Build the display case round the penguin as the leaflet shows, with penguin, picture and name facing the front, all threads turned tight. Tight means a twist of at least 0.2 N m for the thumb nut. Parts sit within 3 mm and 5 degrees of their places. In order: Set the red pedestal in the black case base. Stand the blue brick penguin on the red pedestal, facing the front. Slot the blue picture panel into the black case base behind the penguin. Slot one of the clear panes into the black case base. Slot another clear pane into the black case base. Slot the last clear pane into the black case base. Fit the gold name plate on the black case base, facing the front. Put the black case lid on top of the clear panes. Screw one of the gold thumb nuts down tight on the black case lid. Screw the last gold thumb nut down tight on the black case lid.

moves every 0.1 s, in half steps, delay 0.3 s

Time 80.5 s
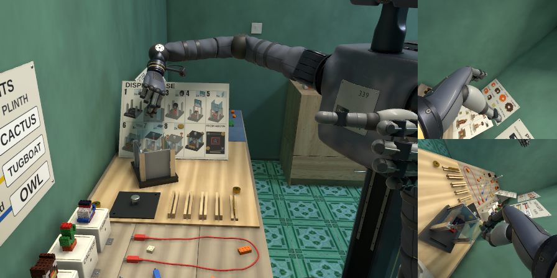C524 R452596521464590475536489407000t515538624i524551626m506552625r490543556l478541551e530548578 L537532334402486488485521597096t515512623i521394624m504394625r487393622l472396602e603623369

R500510500
R502510499
R502510499
Rt504521491m499489494l500501499
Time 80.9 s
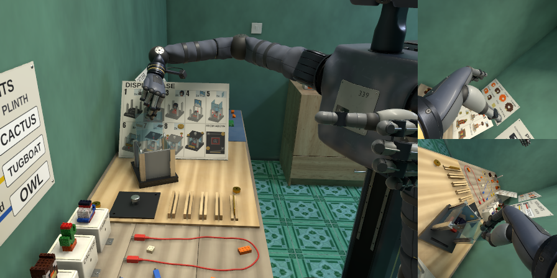C524 R451598521465590475536489407000t515538624i524551626m506552625r490543556l478541551e530549578 L537532334402486488485521597096t515512623i521394624m504394625r487393622l472396602e603623369

hold
hold
R500510500
R500524500
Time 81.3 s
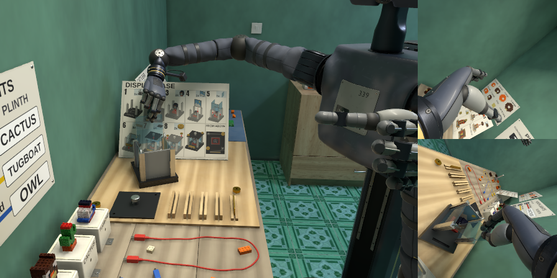C524 R452600521465590475536489408000t515538624i524551626m507552625r490543556l478542551e530549578 L537532334402486488485521597096t515512623i521394624m504394625r487393622l472396602e603623369

R500542500
R499554503
R499560503
R501560502502502499500
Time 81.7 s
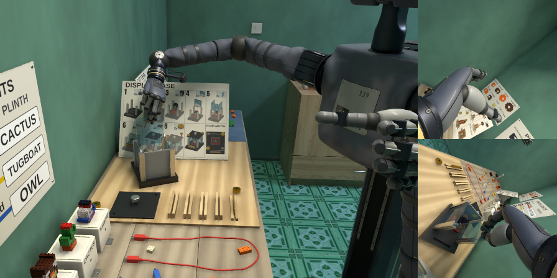C524 R451604521465590475536489407000t516538624i524551626m508552625r490543556l478542550e530550578 L537532334402486488485521597096t515512623i521394624m504394625r487393622l472396602e603623369

R500550500
R500538500501500502500
R500526500
R501516502
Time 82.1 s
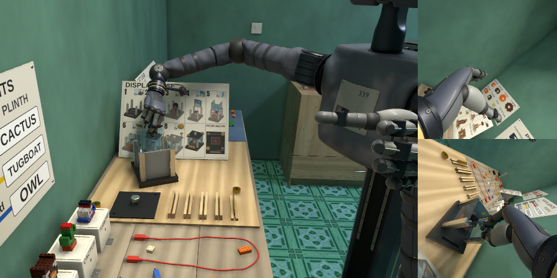C524 R451616521465591476536489407000t516538624i524551626m508552625r490543556l478542550e528553576 L537532334402486488485521597096t515512623i521394624m504394625r487393622l472396602e603623369

R500506500
hold
hold
R501500502t503516495i497492497m498492496
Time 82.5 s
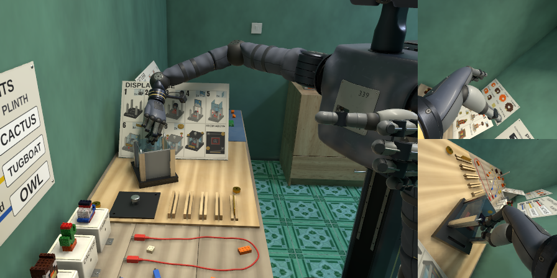C524 R451621521464590476536490407000t516538624i524551626m508552625r490543556l478542550e527554576 L537532334402486488485521597096t515512623i521394624m504394625r487393622l472396602e603623369

Rt501505499i499497499m499497499
Rt500499500i500501500m500501500
Rt500498500i500502500m501502500
Rt500497499i500503499m501503499
Rt500496499i500504499m500504499
Rt500494500i500509500m500508500r500499504l501498503
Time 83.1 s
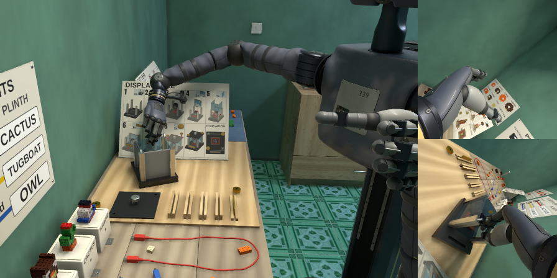C524 R451621521464590476536490407002t515537624i524553626m507554626r490543556l478542550e527554576 L537532334402486488485521597096t515512623i521394624m504394625r487393622l472396602e603623369

Rt500497500i500507500m499506500r500499503l501497504
Rr500498507l500499504
Rr500499504l500499503
hold
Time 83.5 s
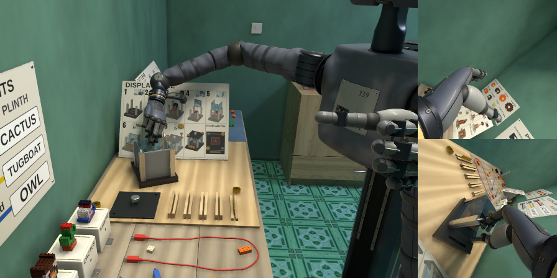C524 R451622521464590476536490407013t515532624i524560625m508560625r490542558l478541552e527554576 L537532334402486488485521597096t515512623i521394624m504394625r487393622l472396602e603623369

Rr500500502l500500502
Rr500500502l501500502
Rr500500502
Rr500500502l501500502
R500498500t500494500i499506500m499506500l500500502
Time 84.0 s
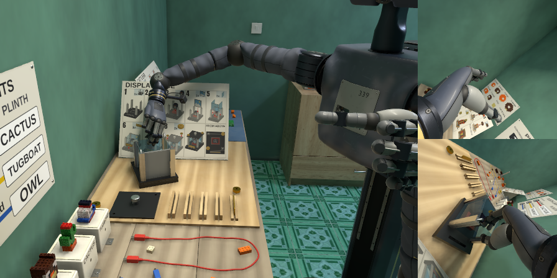C524 R451622521464590476536490407015t515532624i524562625m507562625r490541564l478539557e527554576 L537532334402486488485521597096t515512623i521394624m504394625r487393622l472396602e603623369

R502488499t500486500i499514500m499514500
R504476495501494497500t500479500i500521500m500521500r500500501
R518460483503478494500t500475500i500525500m500525500
R532450471505460493500t500479500i500521500m500521500
R542454463509448491500
